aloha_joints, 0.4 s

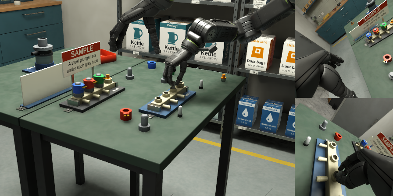R joints 44 32 -65 110 36 -62 27, 484 -11 65, 5 6 -100, 74 67 8, 7, tips 13 30 104, 20 51 105, 4 49 104, -9 36 47, -18 35 43. L joints 126 76 -121 116 74 -62 45, 505 333 260, 0 0 -100, -100 0 0, 81, tips 13 10 103, 18 -89 104, 3 -90 105, -11 -90 102, -24 -88 86. Torso joints 788. Base. Camera 262 1067 447, 26 -89 -37, -96 -29 2
[2.201, 1.323, -2.119, 2.031, 1.292, -1.075, 0.781, 1.00, 0.013, 0.010, 0.103, 0.018, -0.089, 0.104, 0.003, -0.090, 0.105, -0.011, -0.090, 0.102, -0.024, -0.088, 0.086, 0.774, 0.562, -1.126, 1.928, 0.629, -1.081, 0.475, 0.09, 0.013, 0.030, 0.104, 0.020, 0.051, 0.105, 0.004, 0.049, 0.104, -0.009, 0.036, 0.047, -0.018, 0.035, 0.043, 0.788, 0.000, 0.000, 0.000]

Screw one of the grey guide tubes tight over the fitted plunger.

[2.201, 1.322, -2.118, 2.032, 1.292, -1.076, 0.781, 1.00, 0.013, 0.010, 0.103, 0.018, -0.089, 0.104, 0.003, -0.090, 0.105, -0.011, -0.090, 0.102, -0.024, -0.088, 0.086, 0.825, 0.619, -1.105, 1.929, 0.779, -1.063, 0.352, 0.46, 0.013, 0.012, 0.105, 0.020, 0.067, 0.105, 0.004, 0.066, 0.105, -0.009, 0.034, 0.052, -0.019, 0.034, 0.046, 0.788, 0.000, 0.000, 0.000]
